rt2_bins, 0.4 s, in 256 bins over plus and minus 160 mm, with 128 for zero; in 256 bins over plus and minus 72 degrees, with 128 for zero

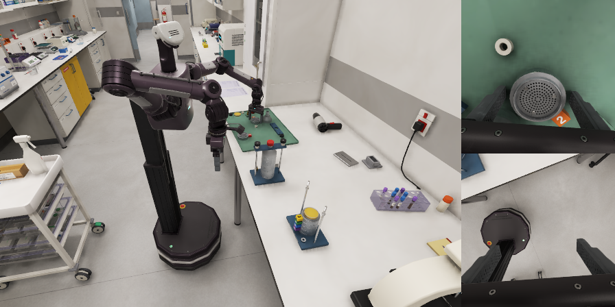R 323 -377 314, 0 0 -100, 0 -100 0, 110. L 508 505 23, 0 0 -100, -83 56 0, 92. Base. Camera 420 -1137 901, -5 81 -59, 100 6 -1

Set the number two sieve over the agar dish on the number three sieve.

0 128 128 128 128 128 128 0 128 128 128 128 128 128 95 128 128 128
